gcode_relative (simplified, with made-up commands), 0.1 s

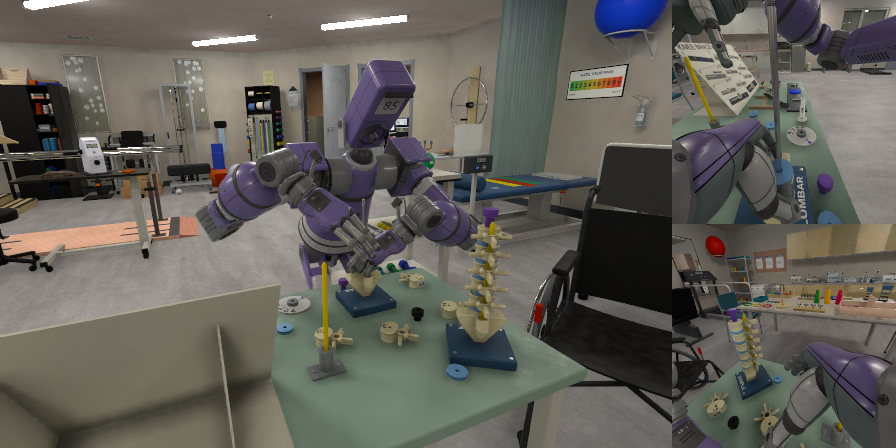R 540 -220 231, -7 57 -82, 99 13 0, 96, tips 15 -12 123, 21 106 124, 4 106 125, -13 107 122. L 391 -137 90, -50 -16 -85, -30 95 -1, 23, tips 17 -20 107, 17 -72 108, 6 -44 67, -10 -42 60. Base. Camera 1179 -527 473, -89 36 -28, 38 92 -2

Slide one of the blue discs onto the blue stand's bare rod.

T2 G91 G1 X0.0 Y0.0 Z0.0 A0.0 B0.0 C0.0 S26.0
T2 M100 (middle) 0.0 0.4 2.5
T2 M100 (ring) 0.0 0.0 1.4
